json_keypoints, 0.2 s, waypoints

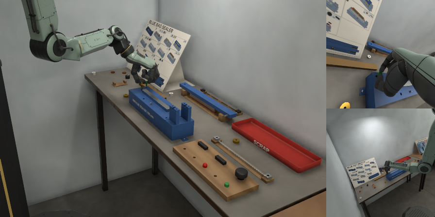R 552 94 82, 6 -5 -100, 82 -57 7, 2, tips 23 40 128, 25 68 131, 8 54 76, -14 51 68. Base. Camera -225 -1154 671, 51 74 -43, 83 -56 2
{"arm": {"points": [545.4, 99.3, 201.7, 543.4, 99.9, 81.2, 561.2, 87.6, 82.8], "thumb": [22.6, 40.0, 128.2], "index": [25.0, 67.6, 130.8], "middle": [8.0, 53.8, 75.5], "ring": [-13.5, 51.3, 67.5]}, "base": [0.0, 0.0, 0.000]}

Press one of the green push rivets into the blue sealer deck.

{"arm": {"points": [553.0, 97.4, 197.8, 544.7, 98.5, 77.7, 561.1, 87.1, 78.1], "thumb": [23.3, 43.6, 126.9], "index": [25.5, 63.8, 129.1], "middle": [8.1, 53.0, 76.1], "ring": [-13.5, 50.5, 68.0]}}
